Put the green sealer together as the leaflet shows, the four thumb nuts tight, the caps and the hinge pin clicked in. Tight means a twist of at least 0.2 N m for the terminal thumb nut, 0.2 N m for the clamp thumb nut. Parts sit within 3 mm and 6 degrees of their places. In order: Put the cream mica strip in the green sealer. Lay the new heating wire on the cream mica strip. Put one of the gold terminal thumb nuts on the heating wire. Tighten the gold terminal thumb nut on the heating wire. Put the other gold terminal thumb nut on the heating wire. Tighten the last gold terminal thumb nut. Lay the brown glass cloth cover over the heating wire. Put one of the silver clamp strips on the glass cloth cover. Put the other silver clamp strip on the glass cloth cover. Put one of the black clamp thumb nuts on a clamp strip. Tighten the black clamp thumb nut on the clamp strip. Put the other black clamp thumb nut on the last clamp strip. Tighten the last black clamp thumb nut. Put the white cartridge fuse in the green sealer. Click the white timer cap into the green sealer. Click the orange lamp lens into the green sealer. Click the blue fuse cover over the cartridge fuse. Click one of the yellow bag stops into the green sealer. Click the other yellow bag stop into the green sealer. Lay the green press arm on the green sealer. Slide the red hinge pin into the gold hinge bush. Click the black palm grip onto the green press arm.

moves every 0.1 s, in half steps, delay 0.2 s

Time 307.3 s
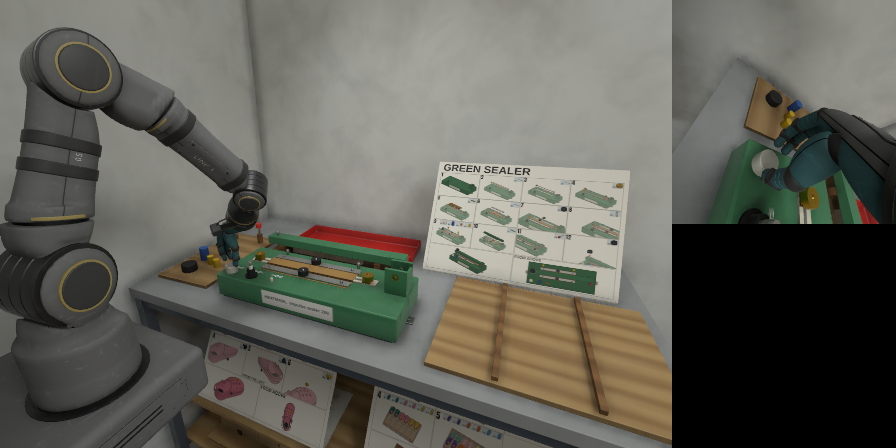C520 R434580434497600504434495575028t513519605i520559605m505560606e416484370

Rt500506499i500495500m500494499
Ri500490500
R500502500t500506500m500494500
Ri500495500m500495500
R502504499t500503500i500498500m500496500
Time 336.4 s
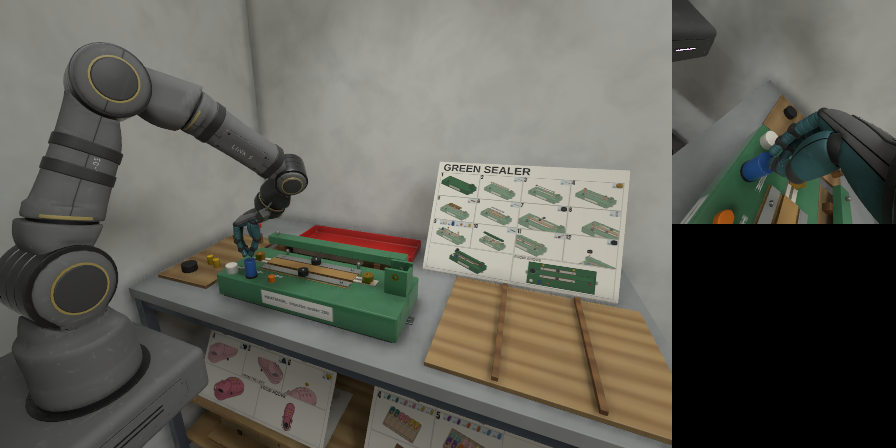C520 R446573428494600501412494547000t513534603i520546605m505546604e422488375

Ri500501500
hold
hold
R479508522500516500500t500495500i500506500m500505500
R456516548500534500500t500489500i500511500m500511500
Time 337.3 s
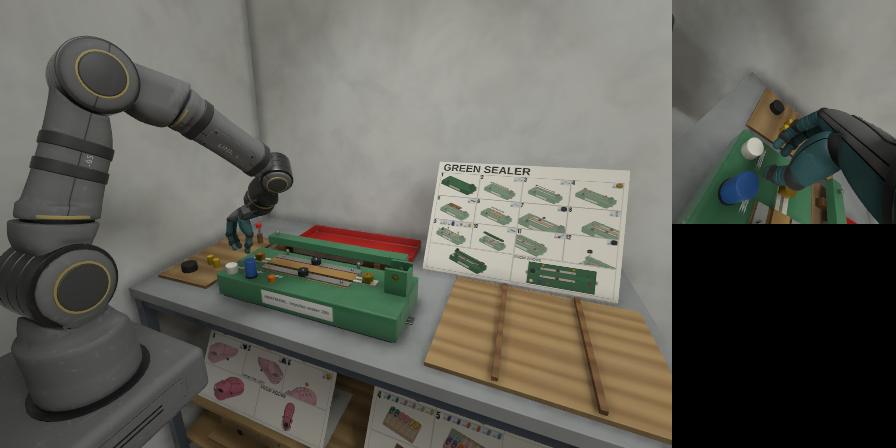C520 R439574436495600503422494563025t513521605i520558605m505558605e420486373

R405532598502574499500
R405532598502574499500
R406532599501574497500
R408532596502572499500
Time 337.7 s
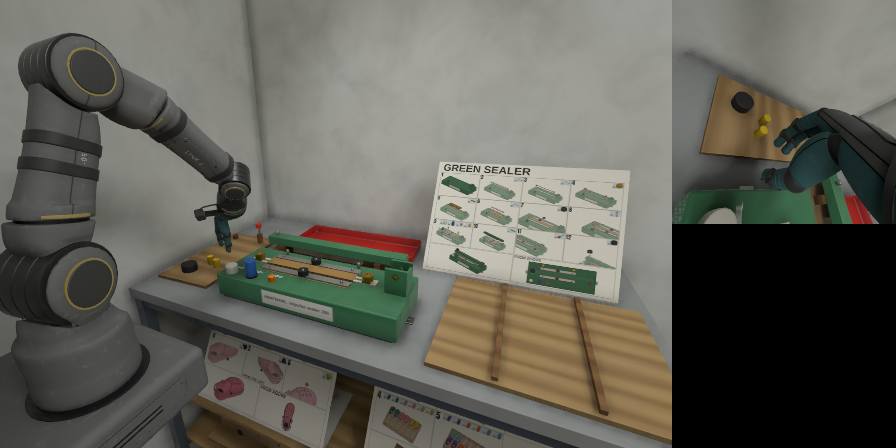C520 R424579452497600504454495589029t513519605i520560605m505560605e414485373

R422530583502562499500
R438530564502550499500
R464520541502530499500
hold
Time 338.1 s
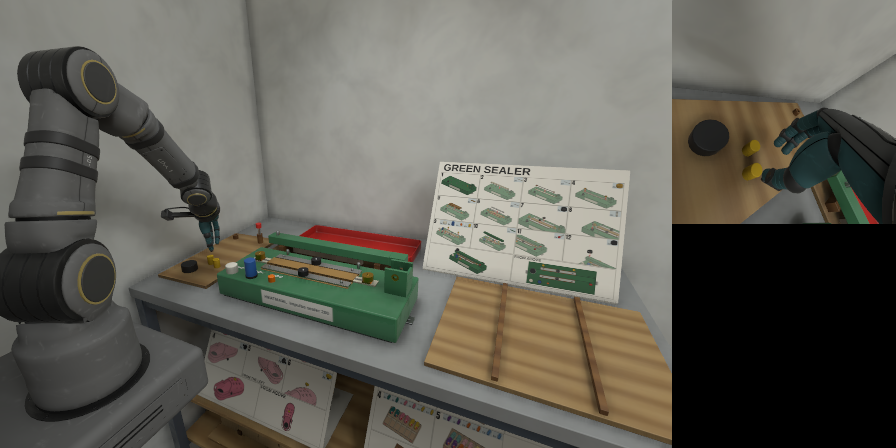C520 R410585467499600504491496599029t513519605i520560605m505560605e408487379

hold
R501498502502502499500
hold
hold
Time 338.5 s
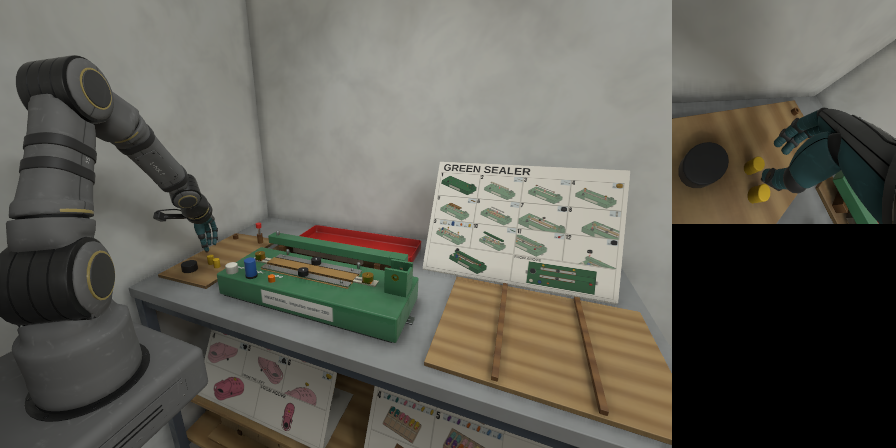C520 R407587470500600505500495600029t513519605i520560605m505560605e403489383

hold
R498514501
R497532499
R497544499e580518524
R500542500e592522524
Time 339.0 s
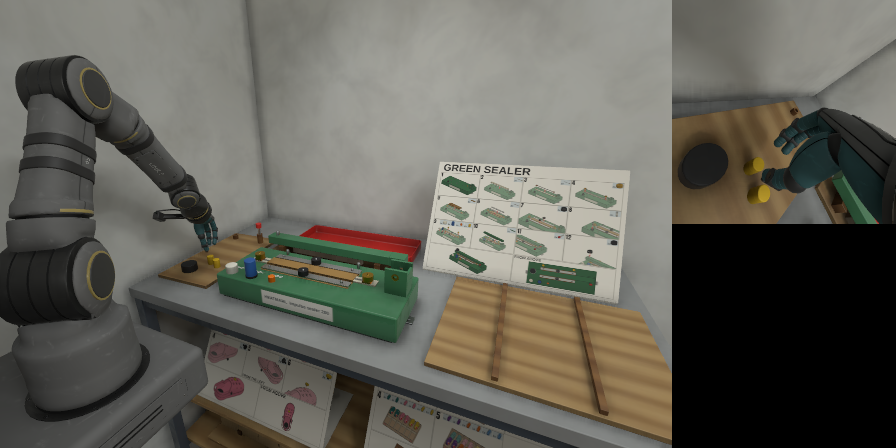C520 R407587471501600505500495600029t513519605i520560605m505560605e403490383

R501536502501500502500e581524521
R499522503
hold
hold
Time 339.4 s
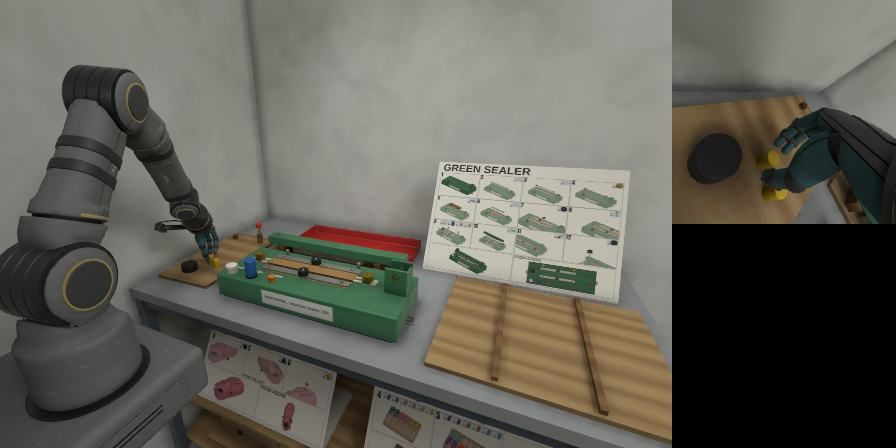C520 R406594470501600505501495600029t513519605i520560606m505560605e416493387

hold
hold
Rt500504500i500496500m500497500
Rt500506500i500494500m500495500
Rt500506500
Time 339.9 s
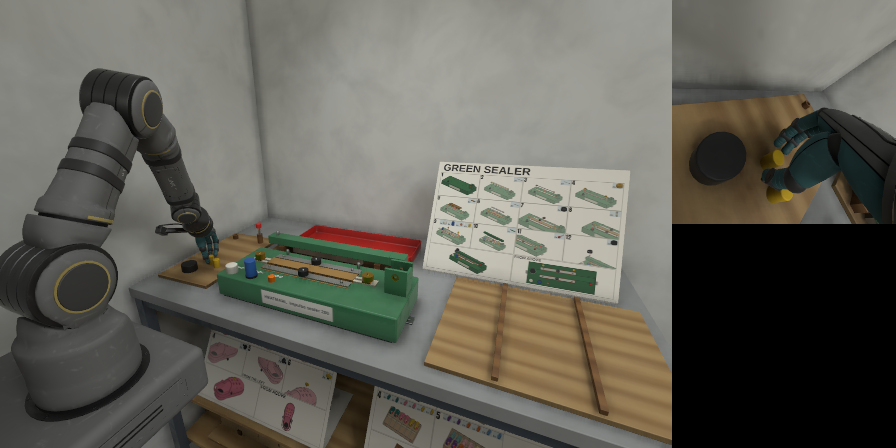C520 R406596471500600505501495600029t513519605i520560606m505560605e419494388

Rt500505500i500494500m500495500
Rt500504500i500494500m500495500
Rt500504500i500494500m500495500
Rt500499500i500499500m500495500
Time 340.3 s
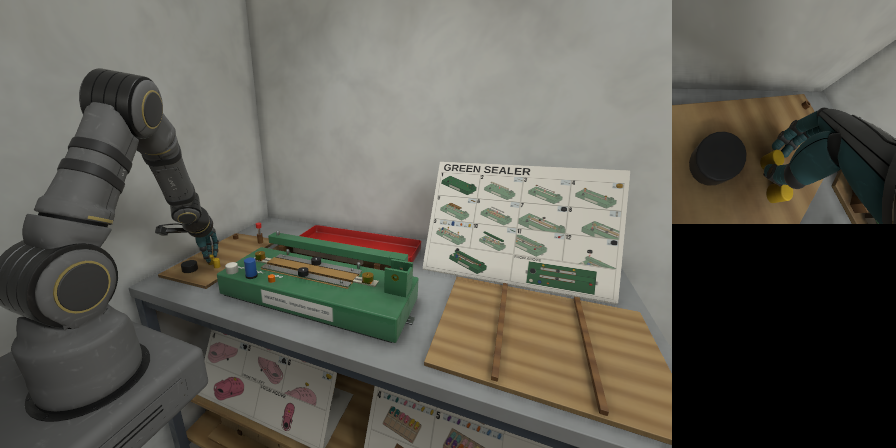C520 R406596471500600505501495600017t513525605i520554606m505555605e419494388

Rt500499500m500495500
Rt500505498i499496498m500499499
Rt501512497i499493498m500498498
R502498499t501511497i499494498
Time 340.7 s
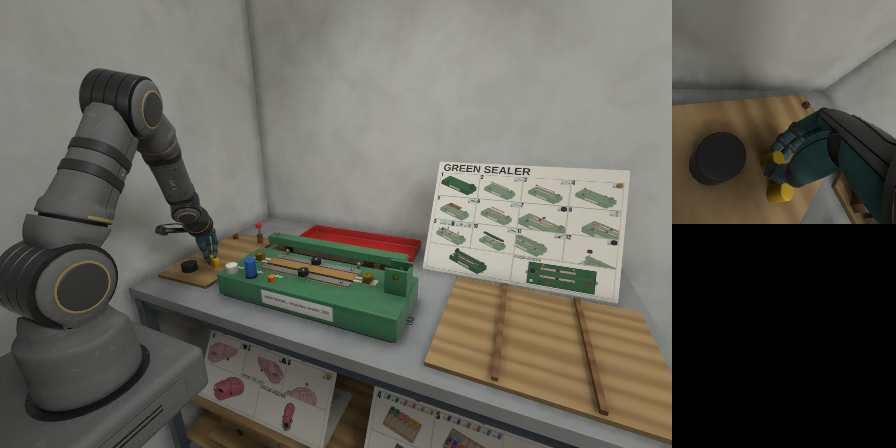C520 R406596471500600505501495600014t513524605i520551606m505550606e419494388

R503486501t501511498m500497499
R503474498t501510497i499494498
R504466500m500496498
R504464500t502510497e423480481
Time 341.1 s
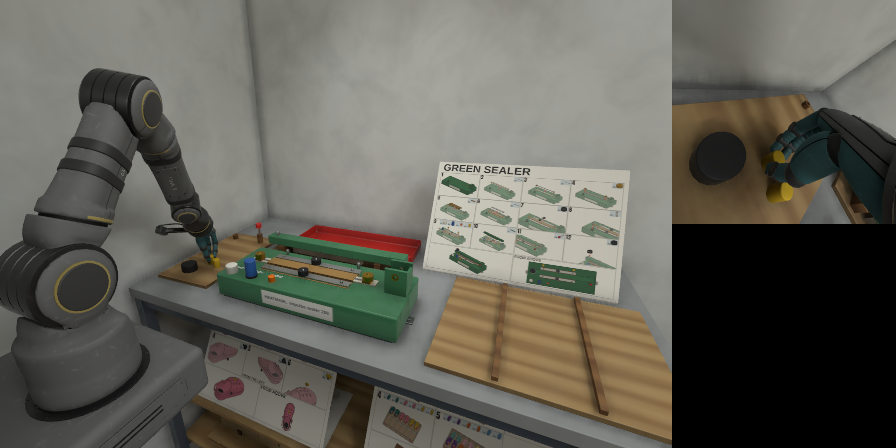C520 R406595471500600505501495600011t512527604i520550605m506551605e418494388

R517458497500498500500t502511497i499493498e414482478
R549450489500494500500e442480470
R590450478500492500500t502512496m499495498e492482467
R622458470500490500500t502513496i498493498e527484472
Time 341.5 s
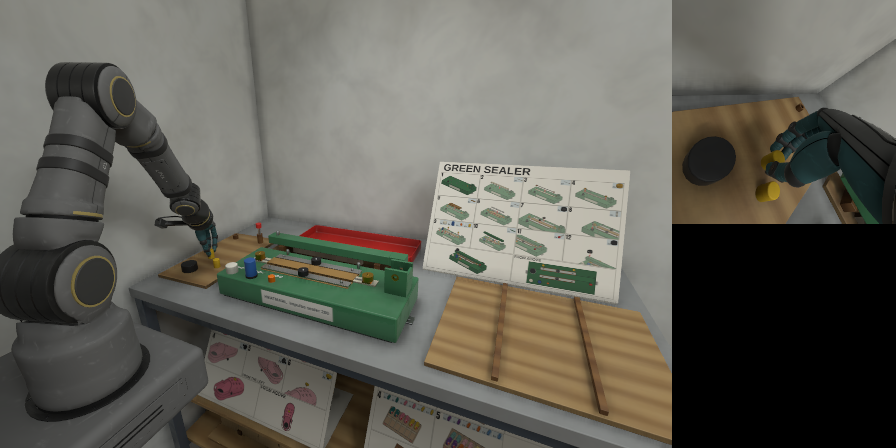C520 R407590471500600505500495600011t513527604i520550605m506551605e408490385

R632466467500488500500
R634468466500486500500t502513496i498492497
R634470466500486500500
R634470466500488500500
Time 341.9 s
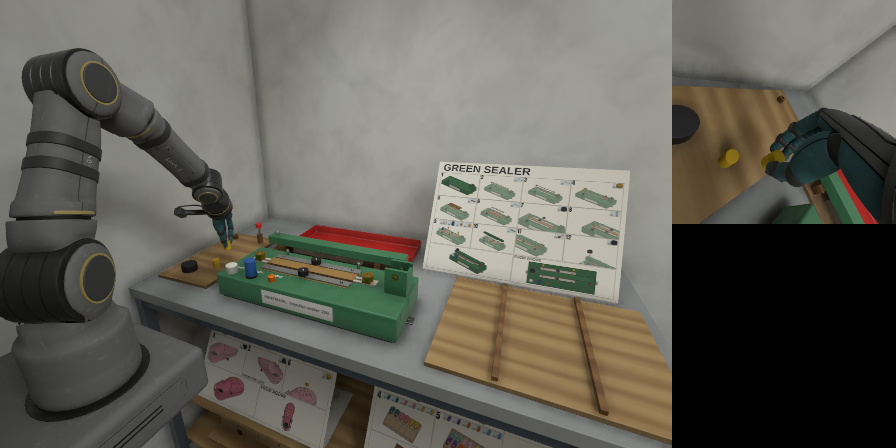C520 R423582466500600505495495600010t513528604i520550606m505550605e409488380

R634472466500488500500
R634470466500488500500
R624478469499488498500
R599500475499490498500
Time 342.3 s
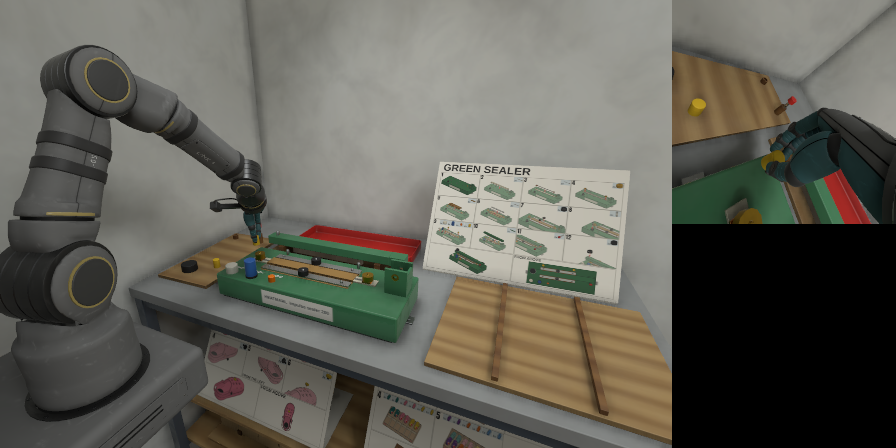C520 R445578461499600506487494599010t513528604i520550606m505550605e415488379

R567518483
R536520490500496500500
hold
R504502500
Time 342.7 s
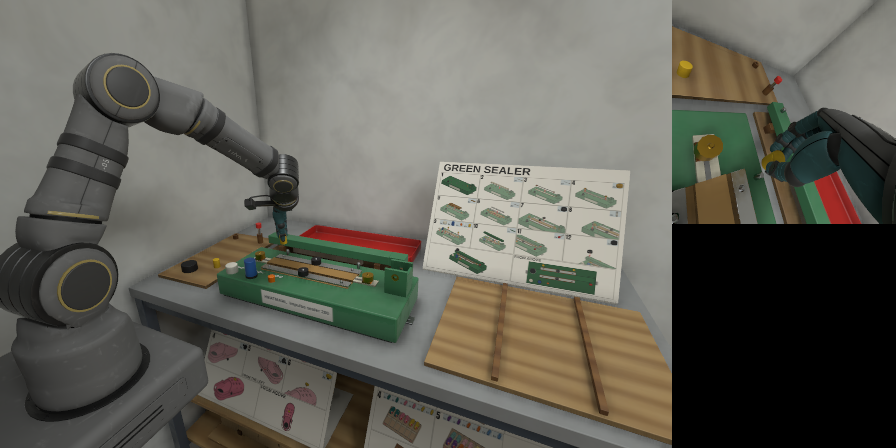C520 R462576456500600505481495598010t513528604i520549605m505550605e422491382

hold
hold
R498502501
R496504500
R494508501
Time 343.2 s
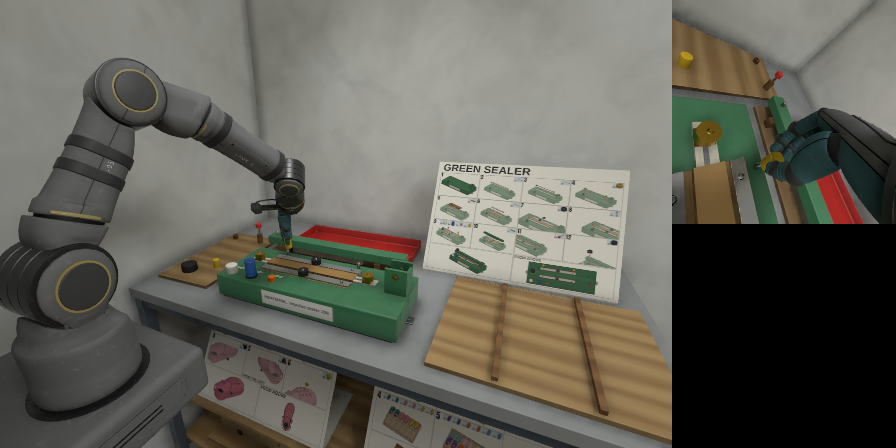C520 R464578456499600505480495598010t513528604i520549605m505551605e423492383

R497508502
R500510500
R502510499
R502512499
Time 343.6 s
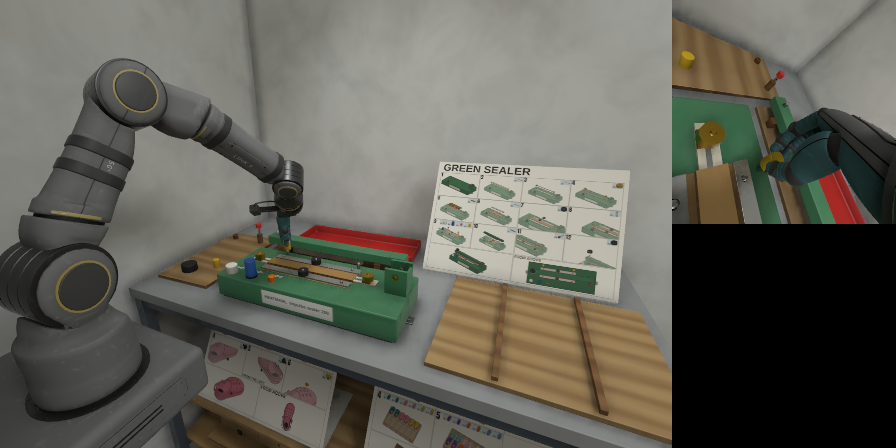C520 R463579456499600505480495598010t513528604i520549605m505551605e423492383

R500514500
R500518500
R500522500
hold
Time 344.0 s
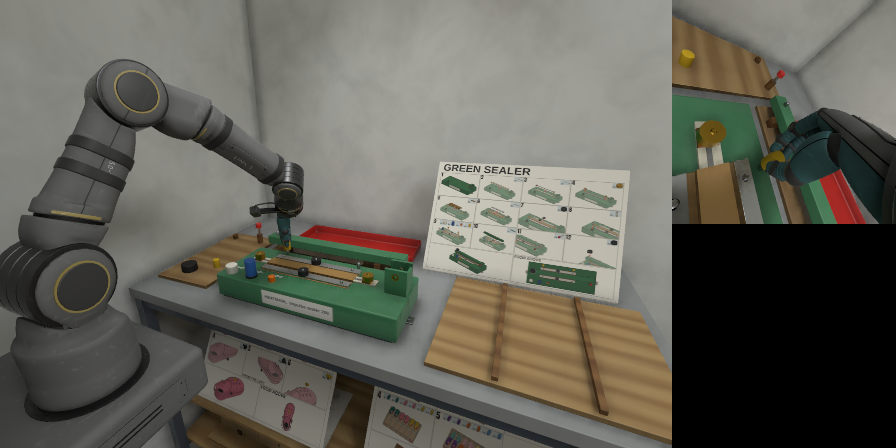C520 R463580456500600506480494598010t513528604i520549605m505551605e423492383

R502516499t500512496m500493497
hold
Rt498510496i499495498m500492497
Rt498507498i499496499m500494498
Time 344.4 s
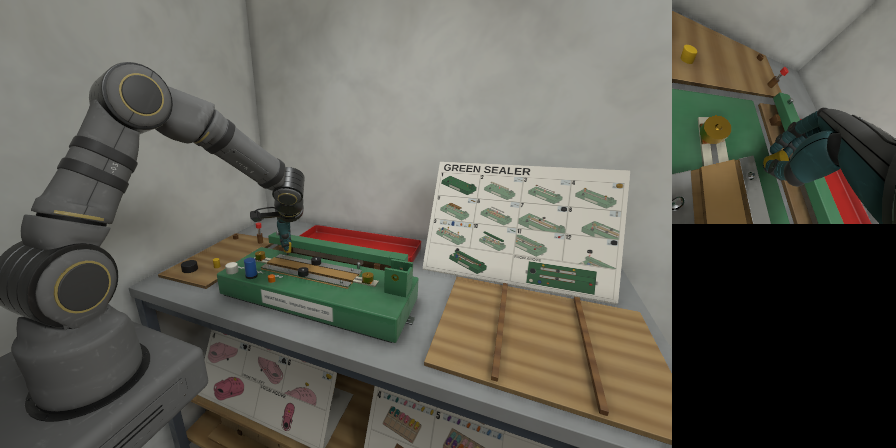C520 R463582456499600505480495598009t514529604i520548605m505552605e424493384

hold
Rt499504499i499498500m500497499
Rt501501500i500501500m500500499
Rt501500500m500501500
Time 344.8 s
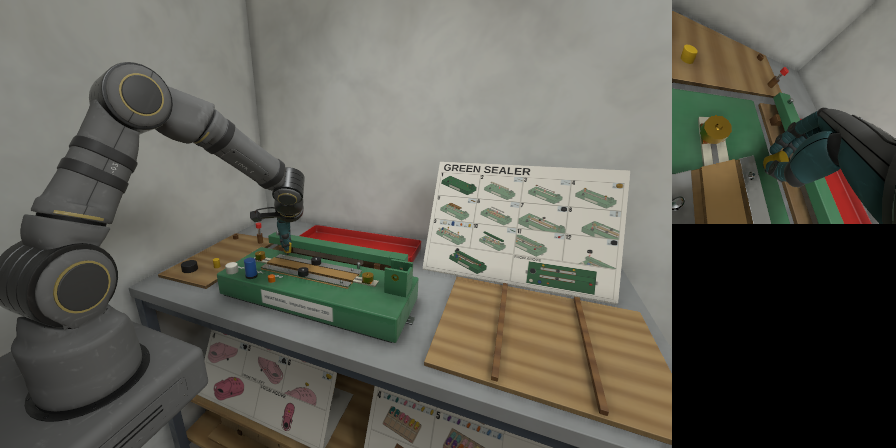C520 R463582456499600505480495598010t513528604i520547605m505552605e424493384

Rt500499500i500502500m500502500
Rt500498500i500502500m500502500
Rt500498500i500503500m500503500
Rt500498500m500502500
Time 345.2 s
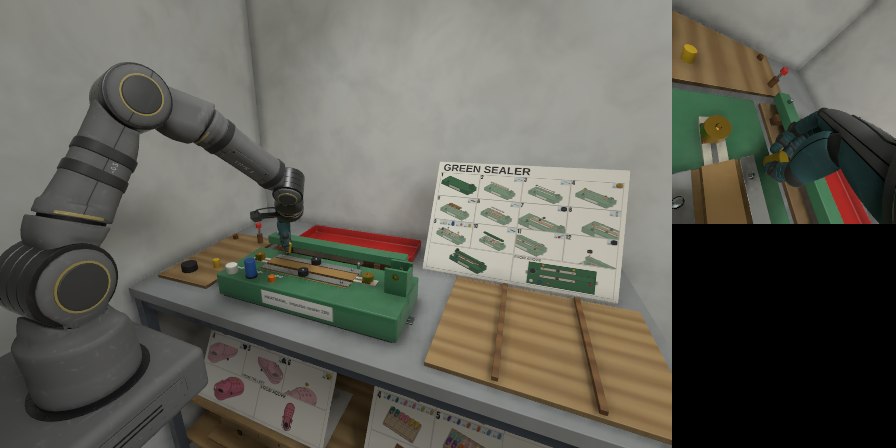C520 R463582456499600505480495598013t514526605i520549605m505554605e424493384

Rm499500500
Rt499499500i500503500m500499500
Rt499499500i500503500
R500498500i500503500m501500500
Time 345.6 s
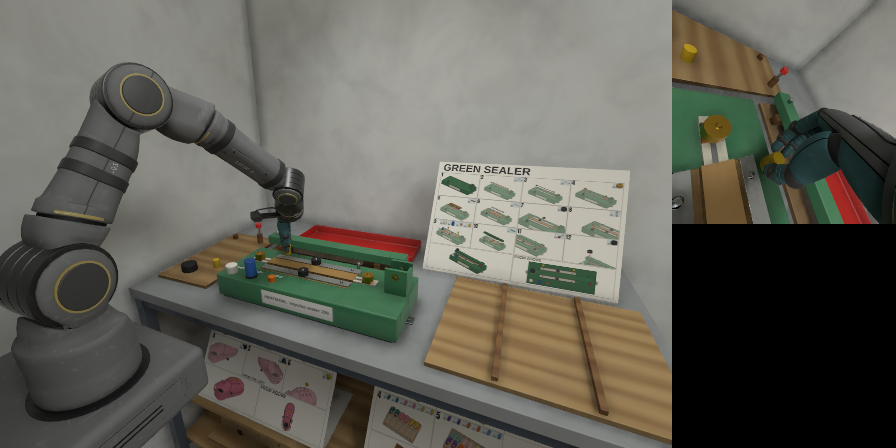C520 R463582456499600505480495598017t514524605i520552605m504556605e424493384

R500496500
R502488499
R504478500i500501500
R504476500
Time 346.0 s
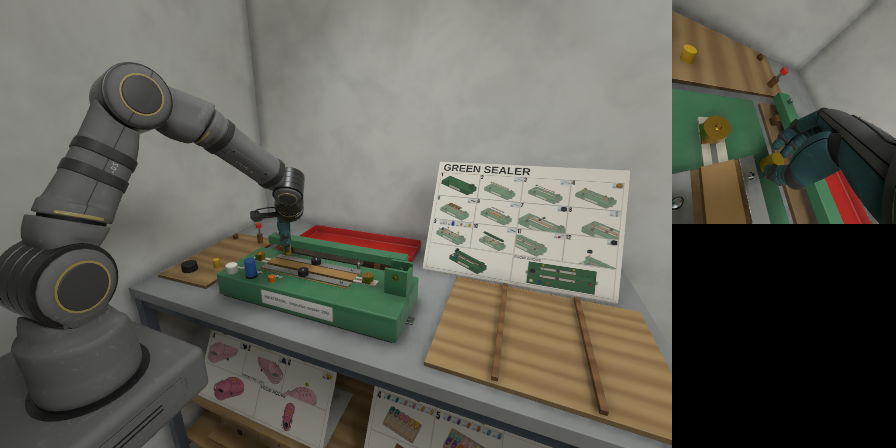C520 R463582456499600505480495598019t513524605i520555605m505556605e424493384

R503482501
hold
hold
hold
